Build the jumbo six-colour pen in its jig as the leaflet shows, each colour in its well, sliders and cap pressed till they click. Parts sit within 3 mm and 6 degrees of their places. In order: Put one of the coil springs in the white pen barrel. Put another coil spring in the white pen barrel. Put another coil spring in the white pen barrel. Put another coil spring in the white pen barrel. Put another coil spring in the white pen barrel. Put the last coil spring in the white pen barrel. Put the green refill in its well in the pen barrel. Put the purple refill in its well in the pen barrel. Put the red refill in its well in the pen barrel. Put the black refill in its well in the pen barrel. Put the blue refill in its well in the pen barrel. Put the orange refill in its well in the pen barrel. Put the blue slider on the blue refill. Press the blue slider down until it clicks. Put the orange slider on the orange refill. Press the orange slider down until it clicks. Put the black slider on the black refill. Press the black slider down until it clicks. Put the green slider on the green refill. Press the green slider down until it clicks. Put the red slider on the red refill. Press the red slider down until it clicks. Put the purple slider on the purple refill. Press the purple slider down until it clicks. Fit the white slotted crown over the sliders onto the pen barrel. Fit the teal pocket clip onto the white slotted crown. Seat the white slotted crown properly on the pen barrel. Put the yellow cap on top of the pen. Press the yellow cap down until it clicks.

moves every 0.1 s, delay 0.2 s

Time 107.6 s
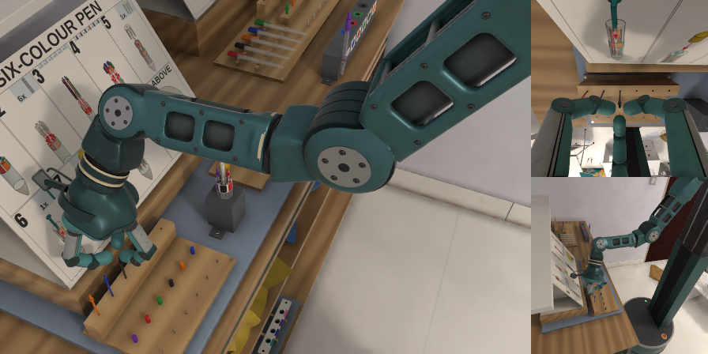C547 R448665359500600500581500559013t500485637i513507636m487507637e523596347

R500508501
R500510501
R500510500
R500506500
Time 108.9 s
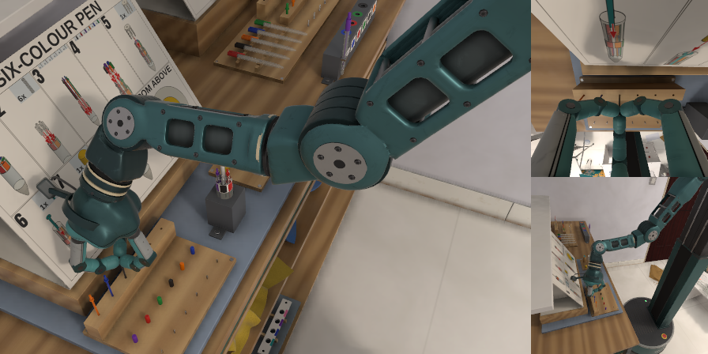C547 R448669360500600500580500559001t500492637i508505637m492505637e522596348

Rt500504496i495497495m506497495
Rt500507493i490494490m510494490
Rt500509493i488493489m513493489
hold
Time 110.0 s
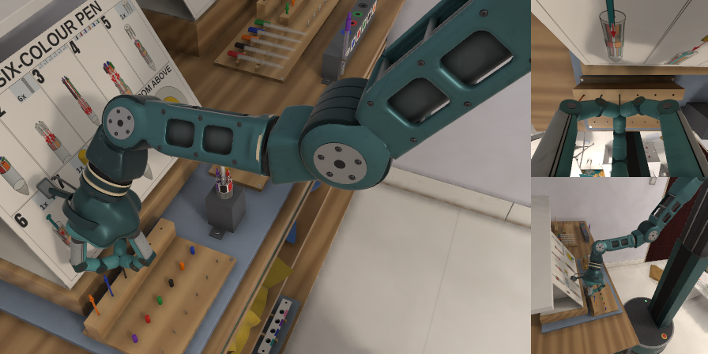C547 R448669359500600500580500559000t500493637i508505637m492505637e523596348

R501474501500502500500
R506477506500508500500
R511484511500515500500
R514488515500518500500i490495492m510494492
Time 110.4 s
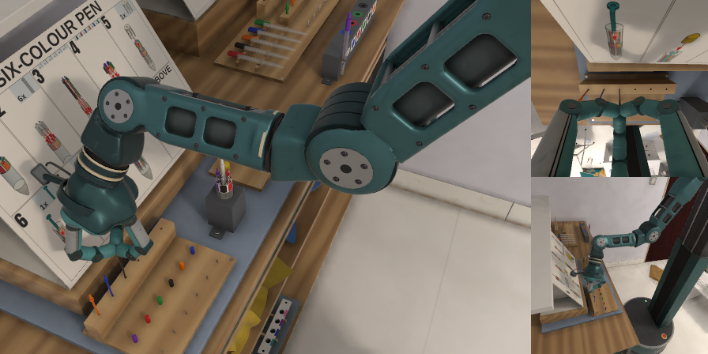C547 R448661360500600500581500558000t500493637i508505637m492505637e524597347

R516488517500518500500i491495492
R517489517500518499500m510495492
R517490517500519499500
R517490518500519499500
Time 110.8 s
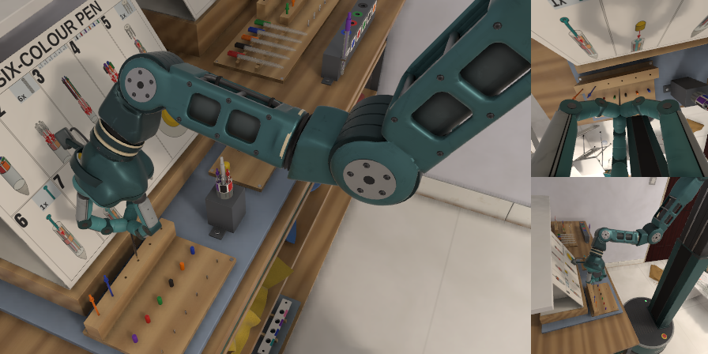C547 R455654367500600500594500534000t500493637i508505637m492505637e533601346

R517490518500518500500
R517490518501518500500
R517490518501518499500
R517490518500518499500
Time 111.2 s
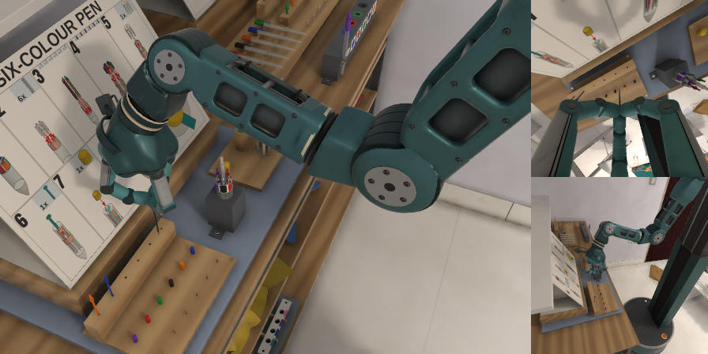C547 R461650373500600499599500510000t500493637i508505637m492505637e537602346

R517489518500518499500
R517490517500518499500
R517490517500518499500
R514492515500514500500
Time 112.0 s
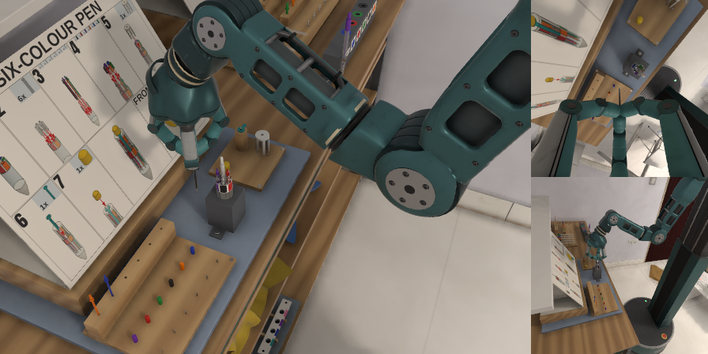C547 R475642388501600500592499461000t500493637i508505637m492505637e543604346

R500500500
hold
hold
hold
R503500503
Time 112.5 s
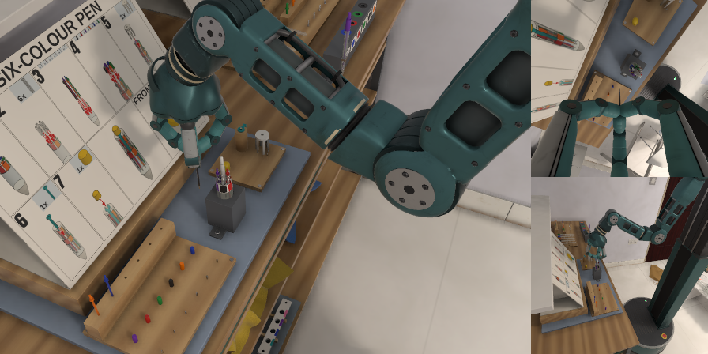C547 R475642388501600500592499460000t500493637i508505637m492505637e543604346

R508500507
R515501512
R519501516
R517501514
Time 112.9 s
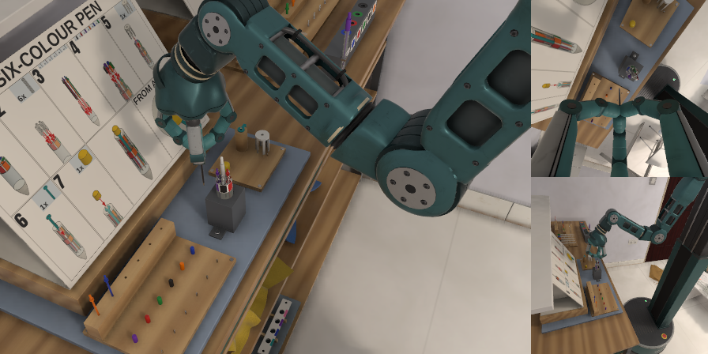C547 R478642391501600500592499460000t500493637i508505637m492505637e544604347

R511501509
R505504504
R501506501
R500509500
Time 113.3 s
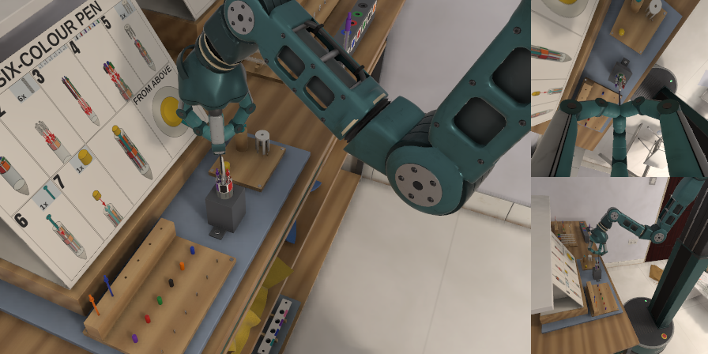C547 R483643395501600500592499460000t500493637i508505637m492505637e546605347

R500511500
R500512500
R500511500t500505496i490496492m510495492
R500506500
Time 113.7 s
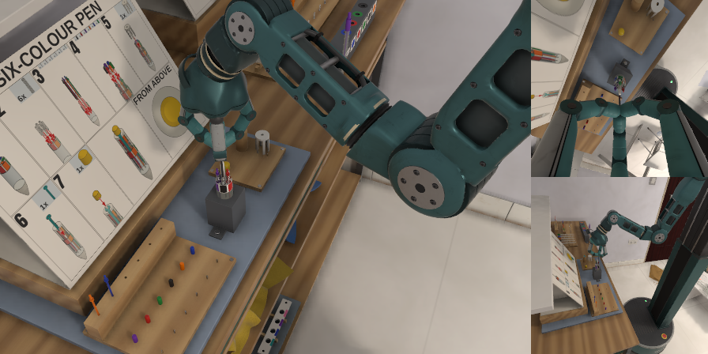C547 R483647395502600500592498460000t500493637i508505637m492505637e547605347

hold
R500500500
Ri490496492
R500501500i490496492
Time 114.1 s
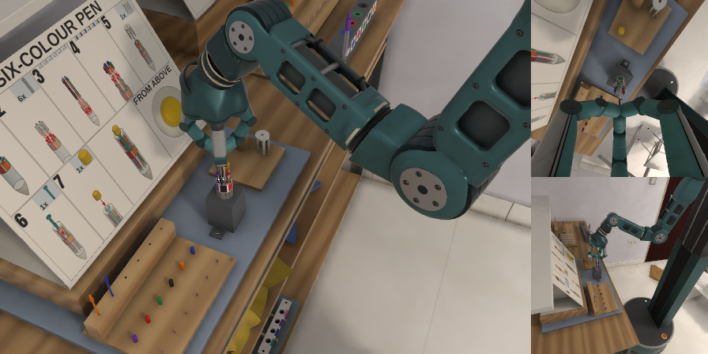C547 R483649395501600500592499460000t500492637i508505637m492504637e548605346

R500504500i490496492
R500508500i490496492
R500509499i490496492
R500510499i490496492
R499511499i490496492
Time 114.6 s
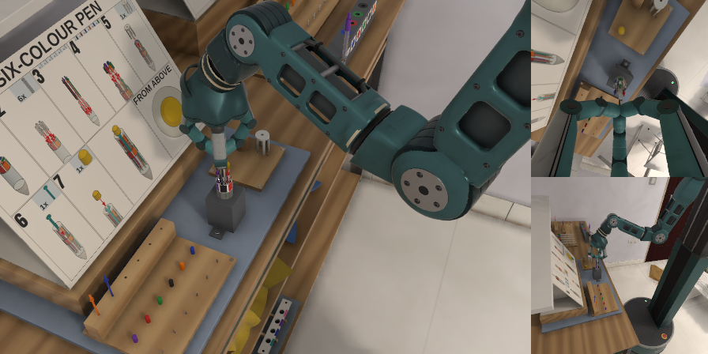C547 R483651395502600500592498460000t500492637i508505637m492504637e548605346

R500513499i490496492
R500511500i490496492
R500509500i490496492
R500505500i490496492
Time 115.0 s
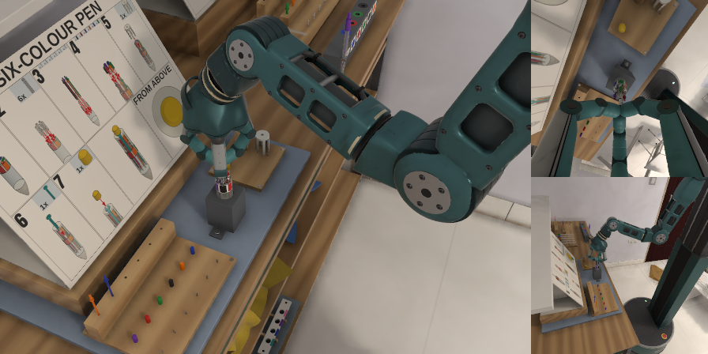C547 R483656395502600500592498460000t500492637i508505637m492504637e548605345

Ri490496492
Ri490496492m510495491
Ri490496492m510495491
Rt500504498i492497495m508496494
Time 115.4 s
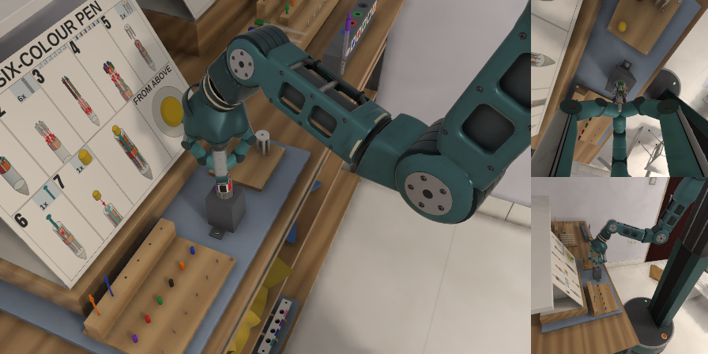C547 R483658395501600500592499460001t500492637i508505637m492504637e549605345

Rt500501499i497499498m503499498
Rt500499500i501500500m499500500
Rt500498500i501501500m499501500
Rt500498500i502501500m498501500
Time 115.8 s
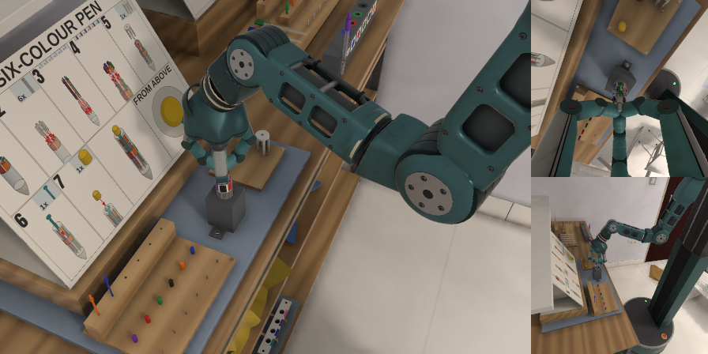C547 R483658395501600500592499460001t500492637i508505637m492504637e549605345

Rt500497500i503502500m497502500
Rt500494500i505503500m495503500
Rt500495500i504502500m496502500
Ri502501500
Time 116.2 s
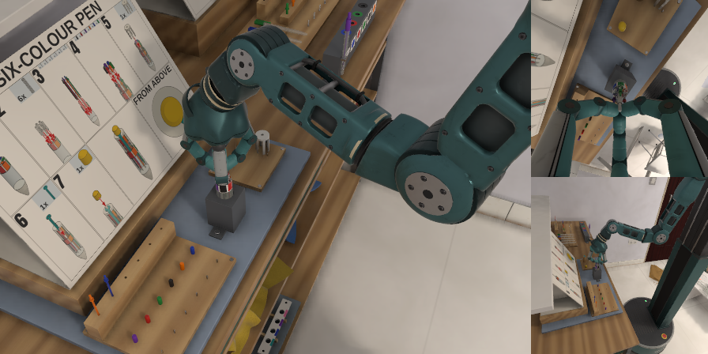C547 R483658395501600500592499460005t500490637i509505637m491505637e549605345

hold
R500500499
R498500495500497500500
R496501488500494500500
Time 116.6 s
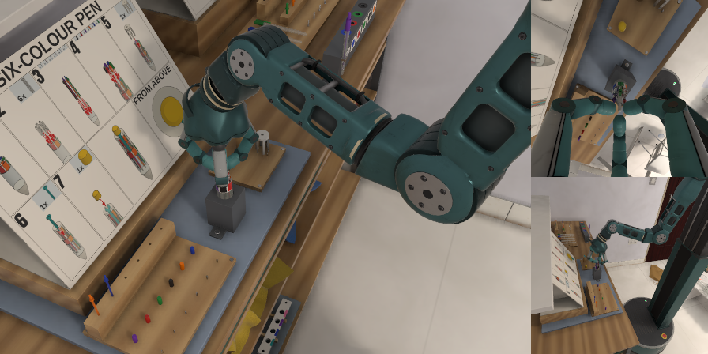C547 R483658395501600500592499460014t500485637i513507637m487508637e549605345

R491502479500489501500
R486502472500484501500
R481503471500482500500
R478503473500482500500
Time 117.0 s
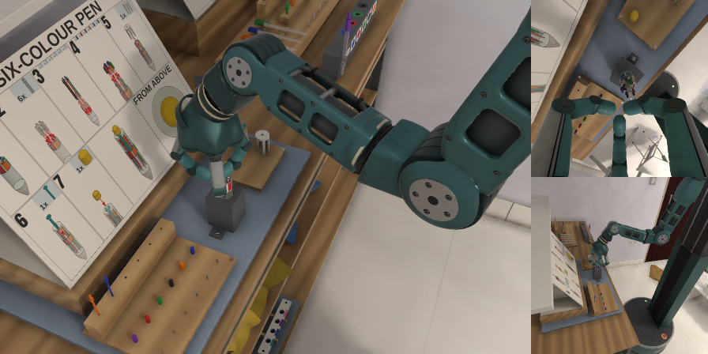C547 R481659388501600500596499472014t500485637i513507637m487508637e549606344

R476503475499482500500
R475504476499482500500
R474504477499482501500
R474504476500482501500
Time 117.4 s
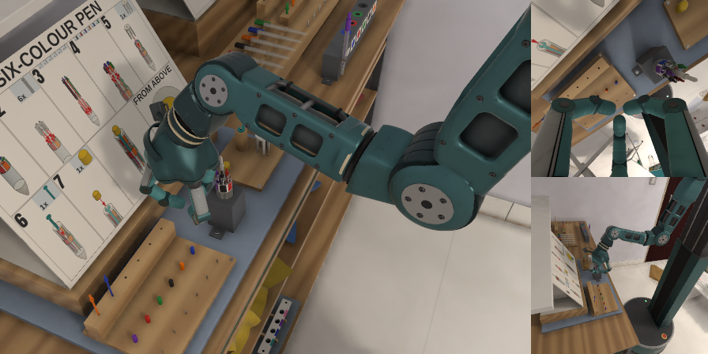C547 R470660375501600500600499502014t500485637i513507637m487508637e544605343

R474503476500482501500
R474503476499482500500
R474504477499482500500
R474504477500482501500
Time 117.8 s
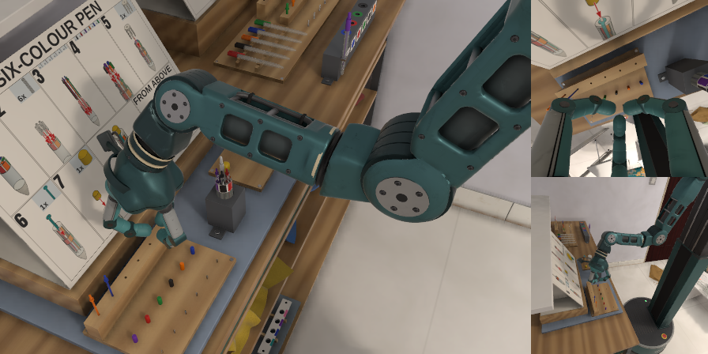C547 R459662365501600500596499529014t500485637i513507637m487508637e536602344

R475504477500483501500
R476504478499484501500
R482504483499487500500
R488503489500491500500
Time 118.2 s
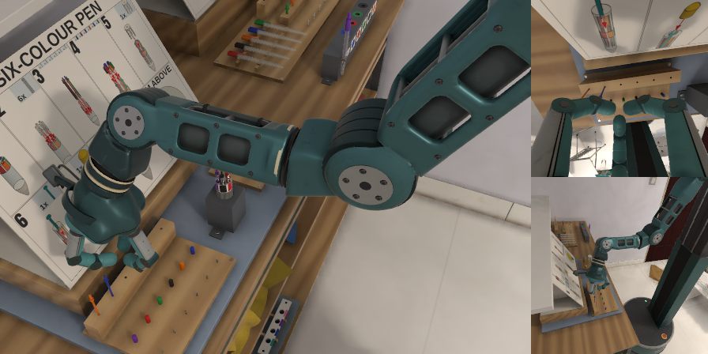C547 R449664356500600500587500550014t500485637i513507637m487508637e528599344

R494501494
R498500498500499501500
R501500500
hold
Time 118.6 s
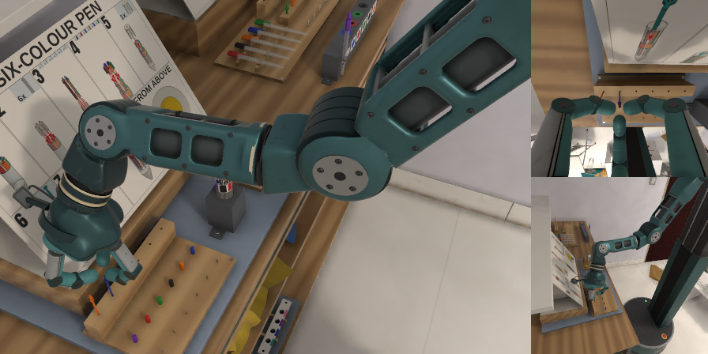C547 R445665351500600500580500559014t500485637i513507637m487508637e521596344

hold
R500505501
R500509501
R500510500
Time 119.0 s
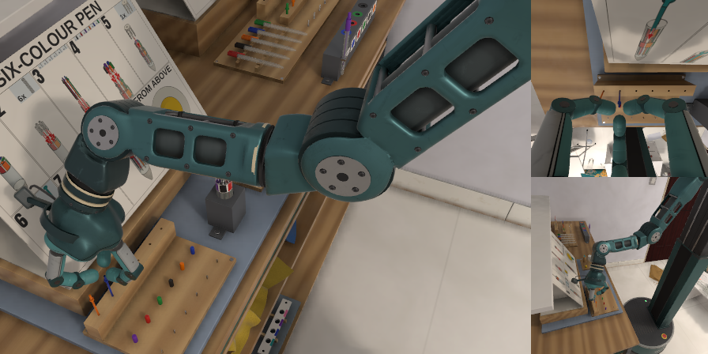C547 R445665351500600500580500559014t500485637i513507637m487508637e522596344

R500509500
R501506500
hold
hold
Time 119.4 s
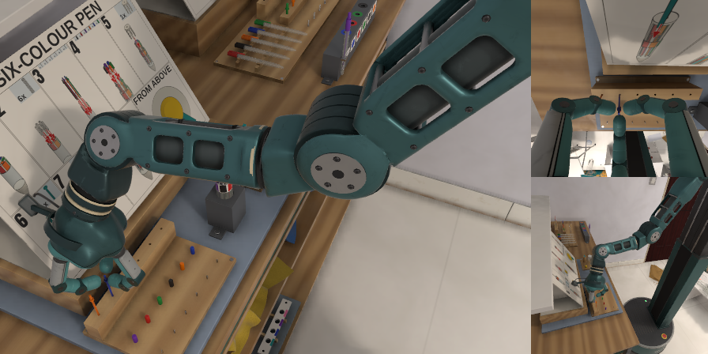C547 R445669352500600500580500559014t500485637i513507637m487508637e521595344

Rt500503500i497498500m503498500
Rt500506500i495497500m505497500
hold
Rt500505499i495497499m505497499
Rt500505499i495497499m505497499
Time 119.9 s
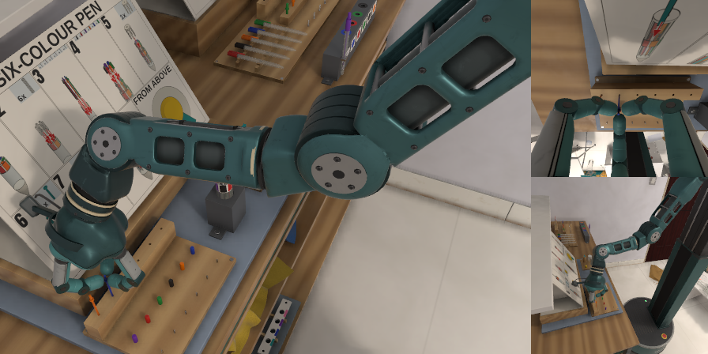C547 R445669352500600500580500559005t500490637i509505637m490505637e521595344

Rt500501500i499500499m501499499
Rt500503498i495497496m505497496
Rt500506494i491495491m509495491
Rt500508493i488493489m512493489
hold
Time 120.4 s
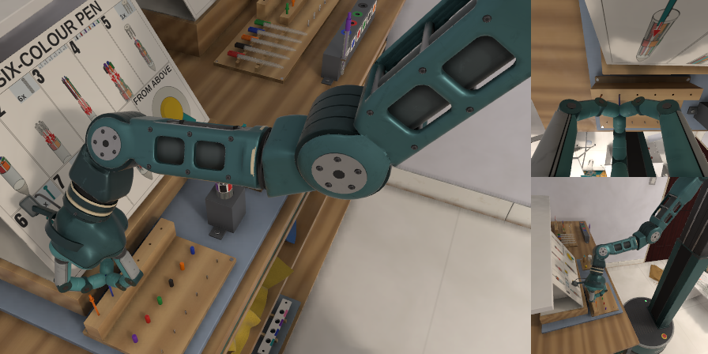C547 R445669352500600500580500559001t500492636i508504637m492504637e521595344

Ri488493490m512493490
hold
R499499500
R499494500
R500487500
R501479501
R502474503500503500500
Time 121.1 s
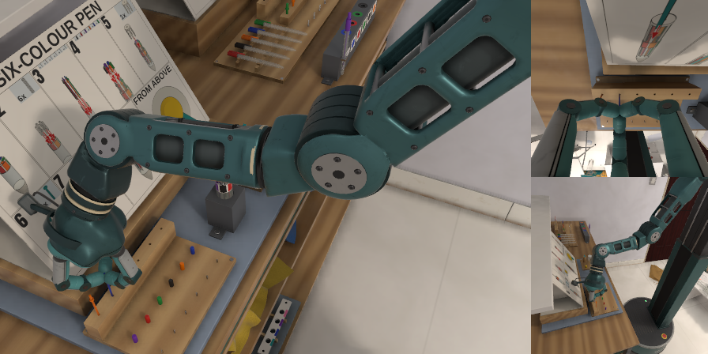C547 R445667352500600500580500559001t500492636i508504637m492504637e521596344

R505477511500509500500
R510483520500515499500
R514488527500518499500
R515489531500519500500
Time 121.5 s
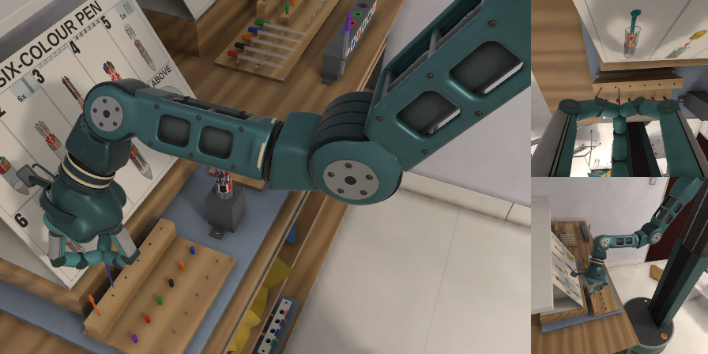C547 R446658355500600500585500552001t500492636i508504637m492504637e524597344

R516489532500519500500
R516489533500519499500
R517490533500518499500
R516490533500518499500
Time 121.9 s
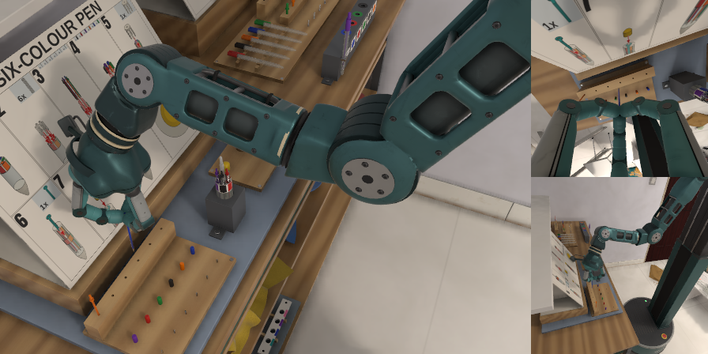C547 R453653368500600500597500526001t500492636i508504637m492504637e530599346

R516489534500519500500
R516489534501519500500
R517490533501518499500
R517490533500518499500
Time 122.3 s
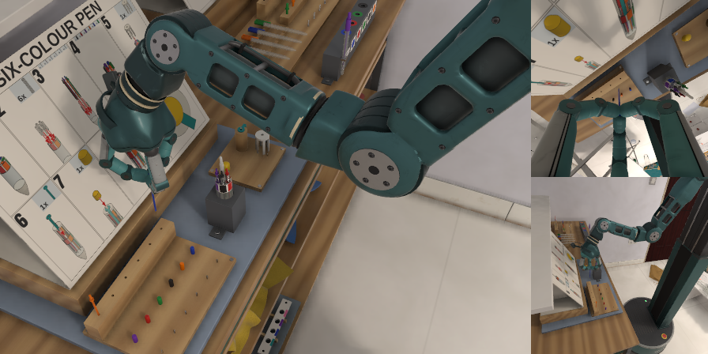C547 R460648383500600499600500498001t500492636i508504637m492504637e533600350

R516490533500518499500
R515490532501517499500
R511492525501513500500
R507495516500509500500
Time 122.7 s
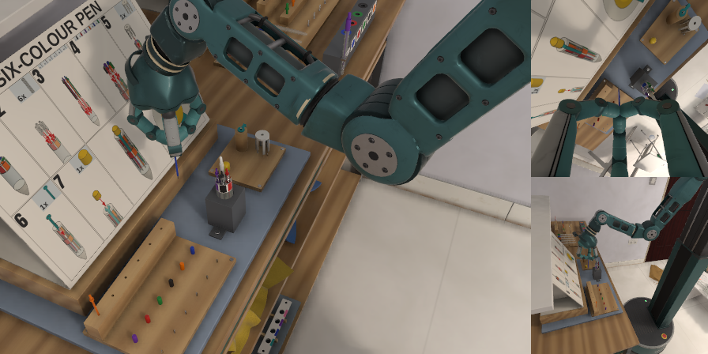C547 R467644397501600499596499471001t500492636i508504637m492504637e535600354

R504498507
hold
R500500499501500500500
hold
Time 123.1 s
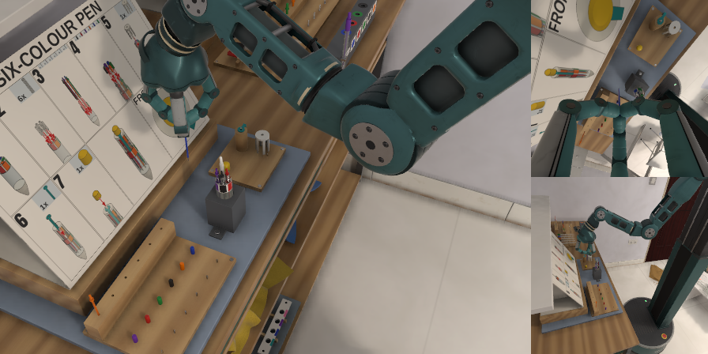C547 R469642404501600499592499461001t500492636i508504637m492504637e535599356

hold
hold
hold
R505500498
R512500496
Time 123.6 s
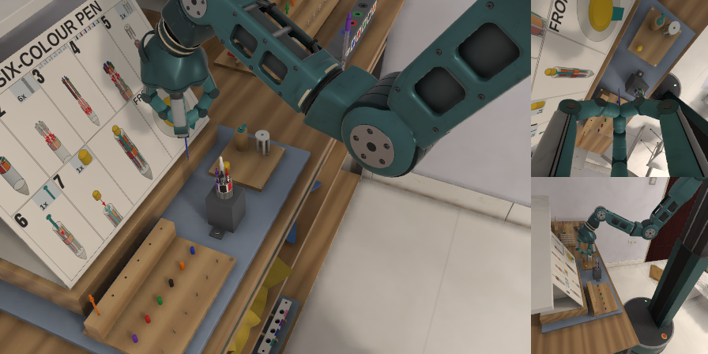C547 R469642403501600500592499461001t500492636i508504637m492504637e535599356

R521501492
R526501490
R523501491
R515501494
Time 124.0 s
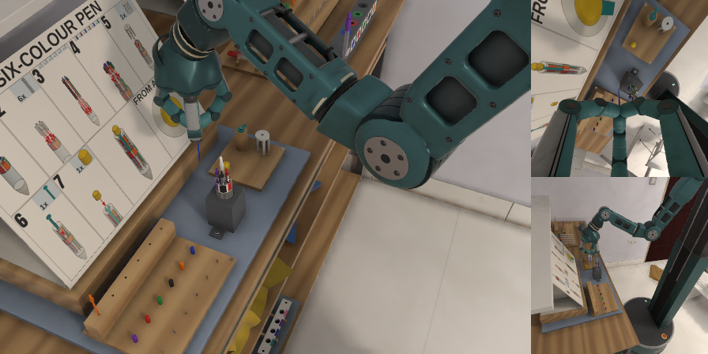C547 R477642401501600500592499461001t500492636i508504637m492504637e541602352

R507503498
R502506500
R500510500
R500512500
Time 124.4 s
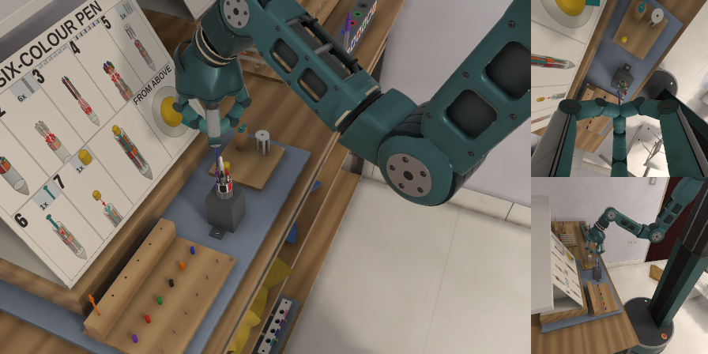C547 R482643399501600500592499461001t500492636i508504637m492504637e544604350

R500511499
R500510500
R500506500
hold
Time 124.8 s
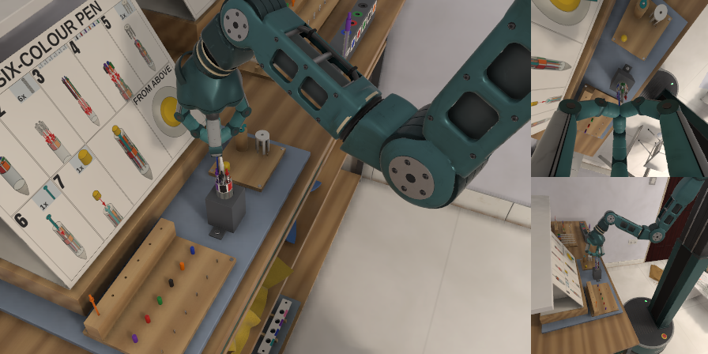C547 R481648399501600500592499461001t500492636i508504637m492504637e545604349

hold
hold
hold
hold
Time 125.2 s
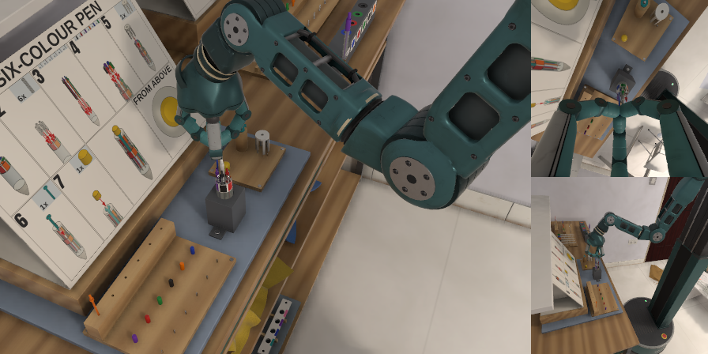C547 R481649399501600500592499461001t500492636i508504637m492504637e545604349

hold
R500504500
R500509500
R498510501
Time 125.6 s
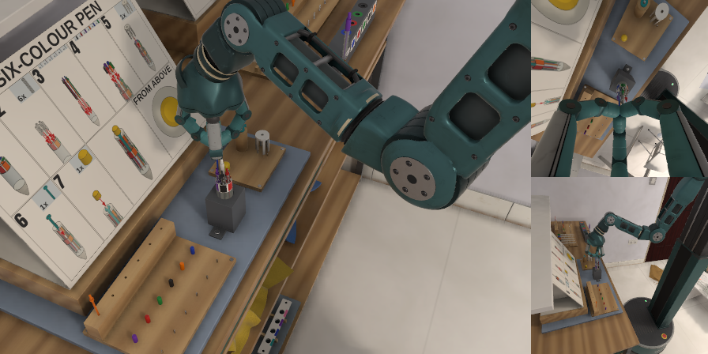C547 R481649399501600500592499461001t500492636i508504637m492504637e545604349

R496510501
R497511501
R499513501
R500512500
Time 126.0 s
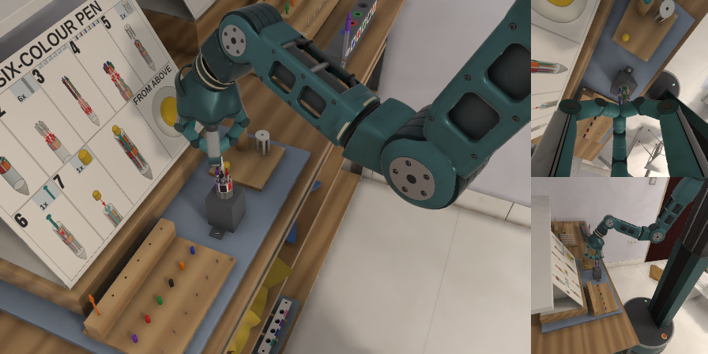C547 R481654399501600500592499461001t500492636i508504637m492504637e545604349

R500509500
Rm512494490
hold
hold
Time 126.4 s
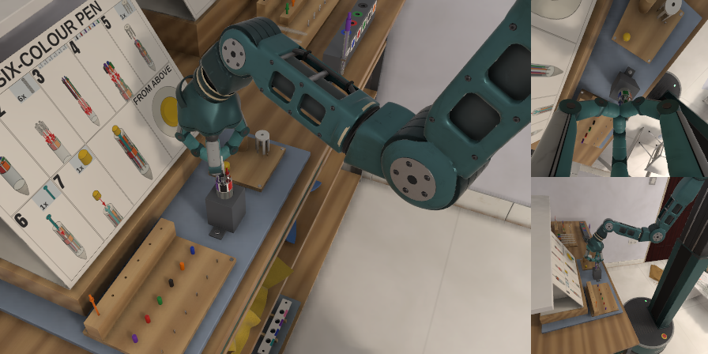C547 R481658399501600500592499461001t500492636i508504637m492504637e545604349

Rt500504497i493496495m506497496
Rt500500499i499500500m501500500
Rt500499500i501500500m499500500
Rt500498500i502501500m498501500
Rt500497500i503501500m497501500
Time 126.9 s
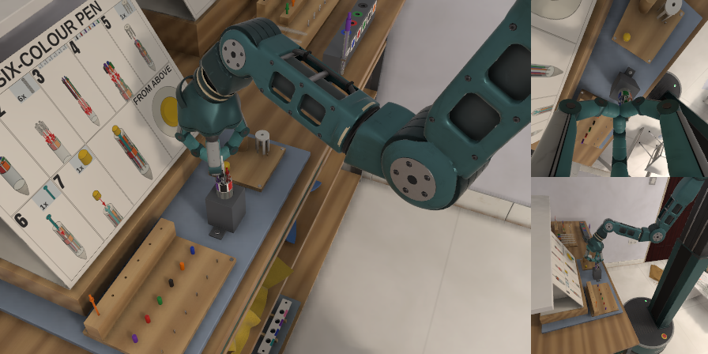C547 R481658400501600500592499461001t500491636i508504637m492504637e545604349

Rt500497500i503502500m497502500
Rt500495500i504502500m496502500
hold
hold
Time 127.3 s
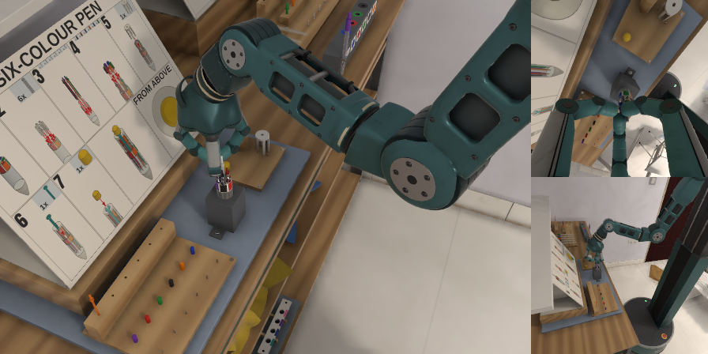C547 R480658400501600500592499461007t500488636i510506637m490506637e545604349

hold
R497501499500499500500
R491501498500495500500
R484500493500490500500
R477501487500486500500
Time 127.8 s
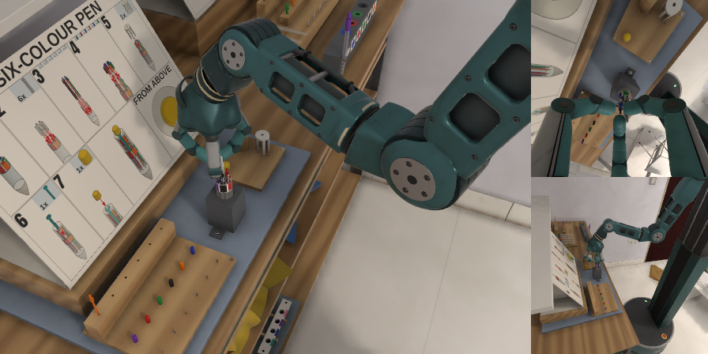C547 R480658399501600500592499462013t500485636i513507637m487507637e544604349

R473503479500483500500
R473503472500482500500
R476503467500482501500
R477504464499482501500
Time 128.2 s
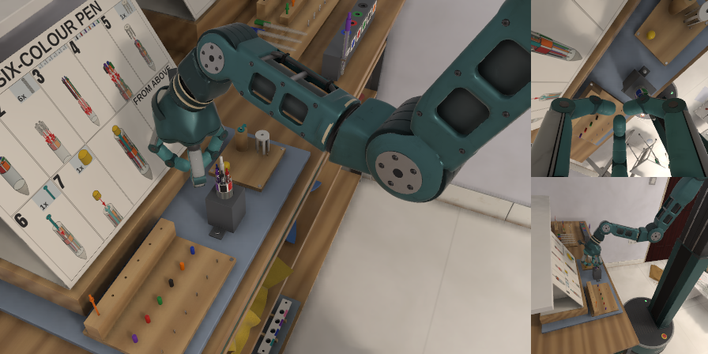C547 R470659392501600500599499483013t500485636i513507637m487507637e539602350

R477504463499482500500
R477503463500482500500
R478504462500482501500
R478504462499482501500
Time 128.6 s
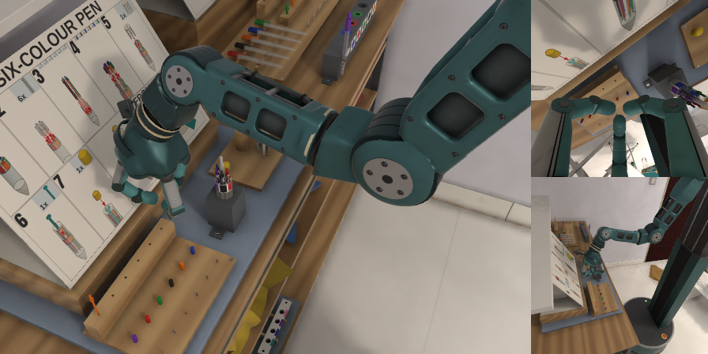C547 R460661376501600500599499510013t500485636i513507637m487507637e534601347

R477504462499482500500
R477504462499482500500
R478505463500482501500
R479505464500483501500
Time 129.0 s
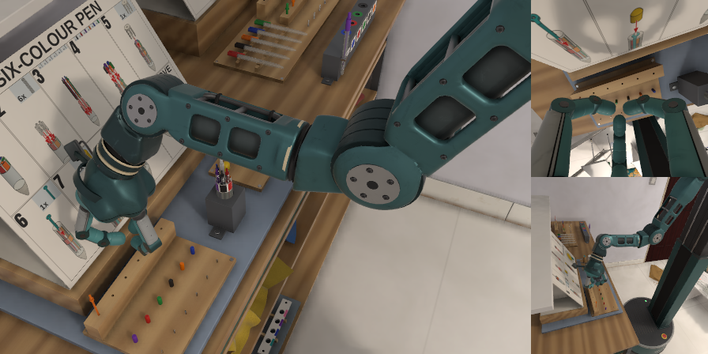C547 R450662360501600500593499537013t500485636i513507637m487507637e527599344

R483504470499486501500
R489502480499490501500
R495502489500495500500
R498501496500498500500
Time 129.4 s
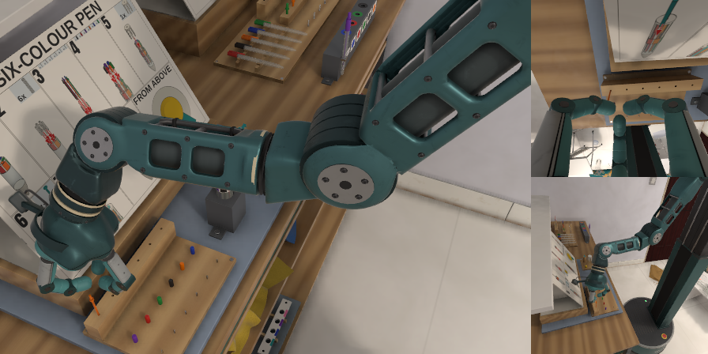C547 R442664346500600500582500557013t500485636i513507637m487507637e520595342

hold
hold
hold
R500504500
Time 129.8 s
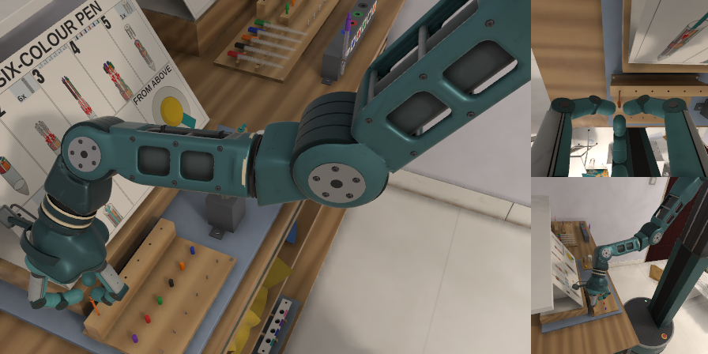C547 R441665344500600500580500560013t500485636i513507637m487507637e519595341

R500509500
R500511500
R500510500
hold
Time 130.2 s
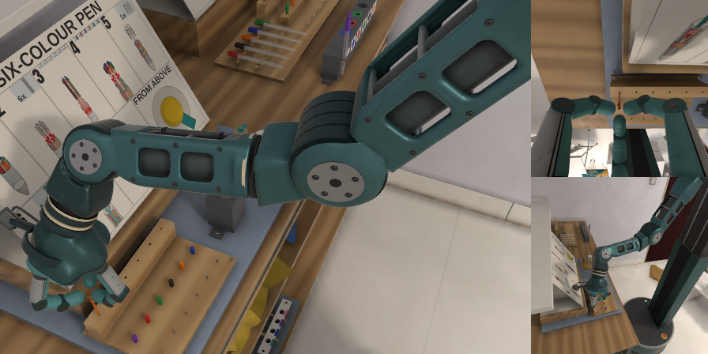C547 R441667344500600500580500560013t500485636i513507637m487507637e519595341

hold
R501500500
Rt500505500i495497500m505497500
hold
